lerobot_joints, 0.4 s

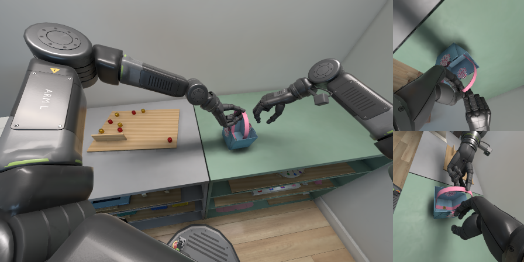R joints 89 23 -72 61 109 -80 -55, 571 -72 140, 0 0 -100, -2 100 0, 22, tips 15 28 125, 24 65 125, 6 65 125, -10 40 66, -21 39 60. L joints 121 35 -129 105 120 -17 172, 544 23 169, 52 -85 -9, 11 -3 99, 0, tips 14 -36 125, 22 -48 124, 6 -49 124, -10 -43 56, -22 -42 51. Torso joints 277. Base. Head 22 44. Camera 96 31 508, 63 27 -73, 37 -93 -2
{"right_j1.pos": 88.6, "right_j2.pos": 23.3, "right_j3.pos": -72.5, "right_j4.pos": 60.9, "right_j5.pos": 108.8, "right_j6.pos": -79.9, "right_j7.pos": -54.9, "right_grip.pos": 23, "right_thumb_x.pos": 14.8, "right_thumb_y.pos": 28.2, "right_thumb_z.pos": 124.6, "right_index_x.pos": 24.0, "right_index_y.pos": 65.0, "right_index_z.pos": 125.2, "right_middle_x.pos": 6.2, "right_middle_y.pos": 65.4, "right_middle_z.pos": 125.3, "right_ring_x.pos": -9.6, "right_ring_y.pos": 40.2, "right_ring_z.pos": 65.8, "right_little_x.pos": -21.1, "right_little_y.pos": 39.4, "right_little_z.pos": 59.6, "left_j1.pos": 121.3, "left_j2.pos": 35.4, "left_j3.pos": -128.8, "left_j4.pos": 104.9, "left_j5.pos": 120.0, "left_j6.pos": -16.9, "left_j7.pos": 171.6, "left_grip.pos": 0, "left_thumb_x.pos": 14.5, "left_thumb_y.pos": -36.1, "left_thumb_z.pos": 124.6, "left_index_x.pos": 22.1, "left_index_y.pos": -48.4, "left_index_z.pos": 123.8, "left_middle_x.pos": 5.9, "left_middle_y.pos": -49.4, "left_middle_z.pos": 123.5, "left_ring_x.pos": -9.8, "left_ring_y.pos": -42.9, "left_ring_z.pos": 56.2, "left_little_x.pos": -22.0, "left_little_y.pos": -41.9, "left_little_z.pos": 51.1, "t1.pos": 277.4, "forward.pos": 0.0, "left.pos": 0.0, "turn_left.pos": 0.0, "pan.pos": 21.7, "tilt.pos": 43.8}

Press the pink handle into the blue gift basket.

{"right_j1.pos": 88.6, "right_j2.pos": 23.4, "right_j3.pos": -72.4, "right_j4.pos": 61.3, "right_j5.pos": 108.8, "right_j6.pos": -79.8, "right_j7.pos": -54.7, "right_grip.pos": 23, "right_thumb_x.pos": 14.9, "right_thumb_y.pos": 28.5, "right_thumb_z.pos": 124.6, "right_index_x.pos": 23.9, "right_index_y.pos": 64.7, "right_index_z.pos": 125.1, "right_middle_x.pos": 5.9, "right_middle_y.pos": 65.3, "right_middle_z.pos": 125.3, "right_ring_x.pos": -9.7, "right_ring_y.pos": 40.4, "right_ring_z.pos": 65.4, "right_little_x.pos": -21.7, "right_little_y.pos": 39.4, "right_little_z.pos": 59.1, "left_j1.pos": 122.7, "left_j2.pos": 35.9, "left_j3.pos": -127.7, "left_j4.pos": 105.1, "left_j5.pos": 120.7, "left_j6.pos": -18.9, "left_j7.pos": 171.9, "left_grip.pos": 0, "left_thumb_x.pos": 16.5, "left_thumb_y.pos": -54.9, "left_thumb_z.pos": 118.2, "left_index_x.pos": 20.6, "left_index_y.pos": -41.4, "left_index_z.pos": 120.4, "left_middle_x.pos": 5.3, "left_middle_y.pos": -42.3, "left_middle_z.pos": 119.9, "left_ring_x.pos": -9.9, "left_ring_y.pos": -43.2, "left_ring_z.pos": 56.5, "left_little_x.pos": -21.7, "left_little_y.pos": -41.9, "left_little_z.pos": 51.1, "t1.pos": 277.7, "forward.pos": 0.0, "left.pos": 0.0, "turn_left.pos": 0.0, "pan.pos": 21.7, "tilt.pos": 43.8}
